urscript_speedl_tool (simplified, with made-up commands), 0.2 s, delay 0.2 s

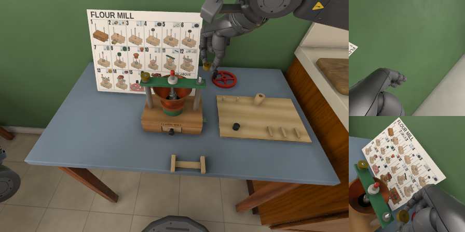R 91 259 381, 0 100 0, -43 0 90, 11, tips 16 28 124, 16 64 125, 6 45 63, -11 43 56, -22 42 51. L -423 171 204, 0 -100 0, 20 0 -98, 96, tips 15 11 123, 21 -104 125, 4 -105 125, -12 -105 122, -28 -103 103. Base. Head 4 45. Camera 1293, 0 79 62, 100 1 0

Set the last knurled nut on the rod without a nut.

right: speedl(in_tool([0.012, 0.000, 0.005, 0.00, 0.00, 0.00]), a=5)
right: rq_move(255)
right: set_thumb([0.000, 0.000, 0.000])
right: set_index([0.000, 0.000, 0.000])
right: set_middle([0.000, 0.000, 0.000])
right: set_ring([0.000, 0.000, 0.000])
right: set_little([0.000, 0.000, 0.000])
left: speedl(in_tool([0.000, 0.000, 0.000, 0.00, 0.00, 0.00]), a=5)
left: rq_move(0)
left: set_thumb([0.000, 0.000, 0.000])
left: set_index([0.000, 0.000, 0.000])
left: set_middle([0.000, 0.000, 0.000])
left: set_ring([0.000, 0.000, 0.000])
left: set_little([0.000, 0.000, 0.000])
set_base([0.000, 0.000, 0.00])
set_head([0.00, 0.00])
